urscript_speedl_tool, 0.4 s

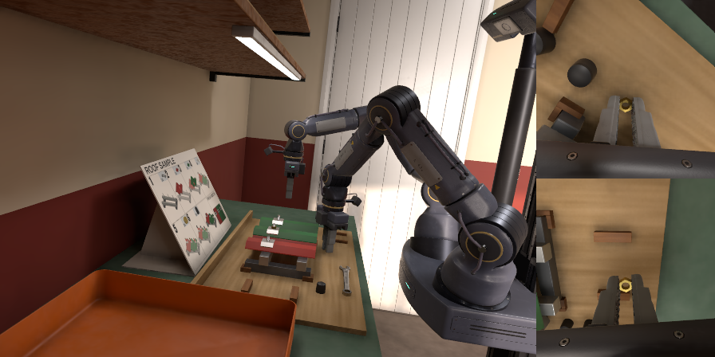R 100 304 1319, 0 100 0, 6 0 100, 12. L 219 414 1123, -1 100 0, 38 1 -92, 13. Base. Camera 439, 2 19 98, 100 -9 0

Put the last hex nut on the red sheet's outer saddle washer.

speedl(in_tool([0.000, 0.000, 0.000, 0.00, 0.00, 0.00]), a=5) # right
rq_move(255) # right
speedl(in_tool([0.001, 0.001, -0.023, 0.00, 0.00, 0.00]), a=5) # left
rq_move(255) # left
set_base([0.000, 0.000, 0.000])
